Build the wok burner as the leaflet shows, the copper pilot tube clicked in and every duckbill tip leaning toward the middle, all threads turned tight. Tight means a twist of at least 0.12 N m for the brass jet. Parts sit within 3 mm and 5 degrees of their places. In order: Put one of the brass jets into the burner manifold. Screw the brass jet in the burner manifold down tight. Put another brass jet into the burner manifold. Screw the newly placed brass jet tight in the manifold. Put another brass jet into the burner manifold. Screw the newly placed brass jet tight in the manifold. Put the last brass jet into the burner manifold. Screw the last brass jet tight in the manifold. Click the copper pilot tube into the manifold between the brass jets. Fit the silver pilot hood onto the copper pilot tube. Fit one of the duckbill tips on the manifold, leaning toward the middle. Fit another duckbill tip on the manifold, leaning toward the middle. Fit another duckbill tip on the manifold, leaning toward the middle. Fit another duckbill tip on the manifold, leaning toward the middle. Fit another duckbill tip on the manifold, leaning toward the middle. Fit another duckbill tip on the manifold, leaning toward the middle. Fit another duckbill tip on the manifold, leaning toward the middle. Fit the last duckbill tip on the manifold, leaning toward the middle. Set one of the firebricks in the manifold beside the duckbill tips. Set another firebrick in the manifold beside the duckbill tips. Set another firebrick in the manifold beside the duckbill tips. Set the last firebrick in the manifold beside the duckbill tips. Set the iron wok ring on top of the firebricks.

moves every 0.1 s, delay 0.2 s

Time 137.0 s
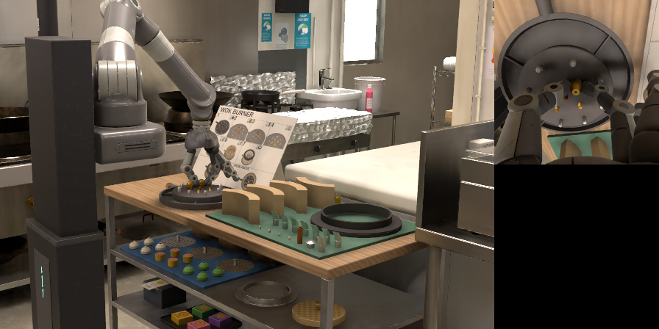C512 R464643850500600500590500544014t500479675i530613667m500517677r470613666e407504810

R500499500500518500500i500493504r500493504
R500499500500518500500i500493504r500493504
R500499500500517500500
R500499499500517500500i500496502r500495502
R500499498500518500500e490509502
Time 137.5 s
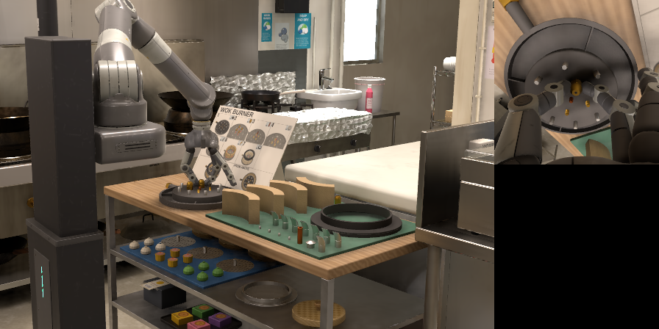C512 R464643850500600500599500513014t500480675i530601674m500517677r470602673e404507811

R500500498500517500500i500497501r500497501
R500499497500511500500r500496501
Ri500497501
hold
hold
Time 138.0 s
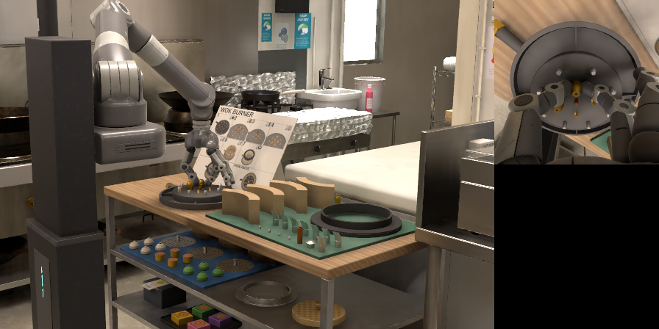C512 R464643851500600501599500487013t500480675i530597676m500517677r470595676e400510811

Rt500513495m500480491
R500498497499501500500t500501500i500501500m500498500
Rt500499500m500501500
Rt500498500m500502500
Rt500497499m500503499
Rt500497499m500503499
Rt500497500i500501499m500504500r500502499
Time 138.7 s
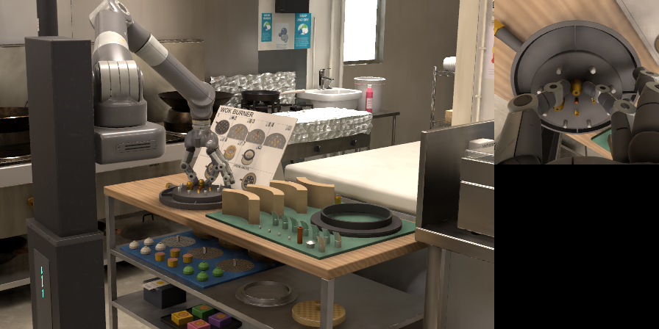C512 R464642851500600500599500486018t500478676i530597676m500519678r470594676e399510811

Rt500498500i500505497r500506498
Ri500516491r500514493
Ri500519489r500521488
Ri500517488m500501500r500519488
R500497499t500499501i500511491r500515489
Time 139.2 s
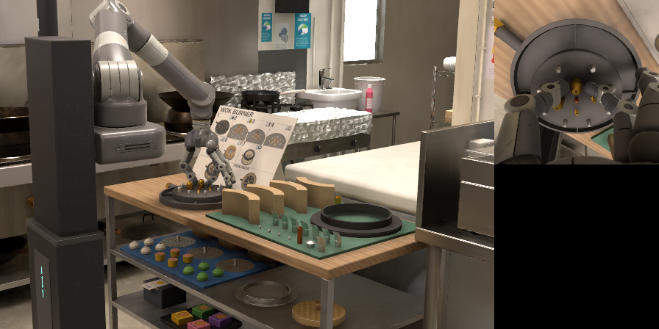C512 R464642850500600500599500486026t500475675i530603673m500523678r470601673e399510811

R500493499i500508493r500509493
R499483499500503500500i500506495r500506495
R498475498500510500500i500504497
R494478495500524500500
R490486491500537500500
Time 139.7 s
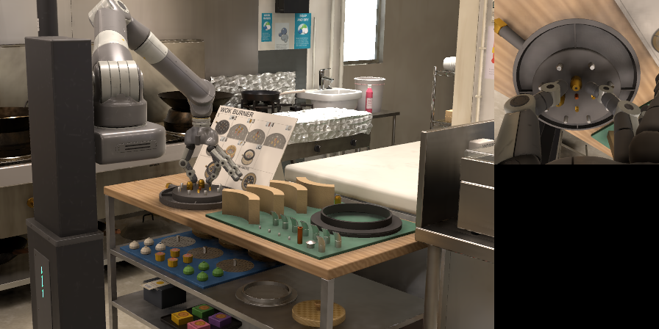C512 R464639850500600500599500484028t500473676i530622659m500524678r470623658e398508810

R488495490500543500500e473511497
R488503490500545501500e473518500
R489509490500546501500
R490511491500544500500
R491514492499536500500
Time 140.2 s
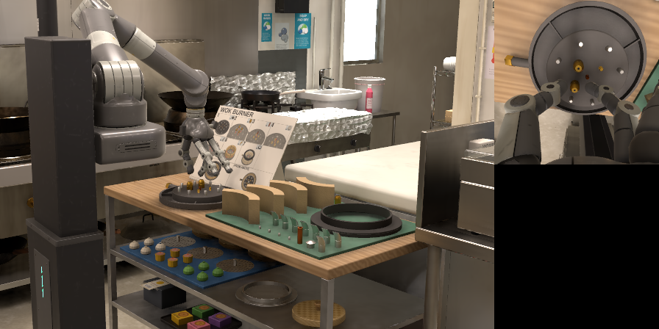C512 R459633845500600500567500426028t500473676i530625657m500524678r470624657e386509807

R493516494500526500500
R497514496500513500500
R499510499t500505500m500496500
R500507500500500500500
R500507500t500505500m500496500
